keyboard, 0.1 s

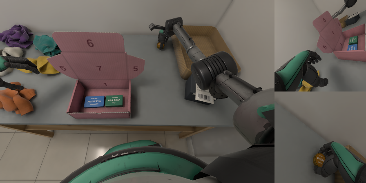R 167 490 651, 0 100 0, 1 0 100, 46, tips 16 18 124, 21 78 125, 4 79 125, -13 73 121, -27 75 109. L -407 350 253, 23 94 24, -64 33 -69, 67, tips 15 -6 124, 21 -88 125, 4 -88 125, -12 -88 122, -27 -90 109. Base. Camera 1284, 2 86 50, 100 -2 0

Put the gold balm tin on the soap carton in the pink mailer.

R> r20 x15
